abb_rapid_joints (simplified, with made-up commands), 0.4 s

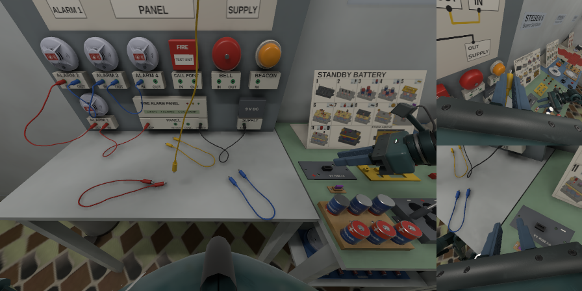R joints 87 99 -84 122 -68 52 -28, 408 -338 121, 50 50 -71, 70 -72 -1, 28. L joints 121 28 -68 82 -82 61 18, 509 -5 519, 60 -72 -35, -77 -64 0, 11. Torso joints 255. Base. Head 0 40. Camera 114 0 413, 77 0 -64, 0 -100 0
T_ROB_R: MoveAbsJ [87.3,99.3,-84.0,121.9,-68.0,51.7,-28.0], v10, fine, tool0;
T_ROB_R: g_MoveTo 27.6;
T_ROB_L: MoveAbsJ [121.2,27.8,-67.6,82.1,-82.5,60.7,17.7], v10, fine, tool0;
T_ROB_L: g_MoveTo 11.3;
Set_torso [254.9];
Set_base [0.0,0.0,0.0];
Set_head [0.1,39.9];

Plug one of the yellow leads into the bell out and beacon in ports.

T_ROB_R: MoveAbsJ [87.3,99.3,-84.1,121.9,-67.9,51.7,-28.0], v10, fine, tool0;
T_ROB_L: MoveAbsJ [123.7,18.1,-71.5,76.7,-85.9,57.1,22.7], v200, fine, tool0;
T_ROB_L: g_MoveTo 0.0;
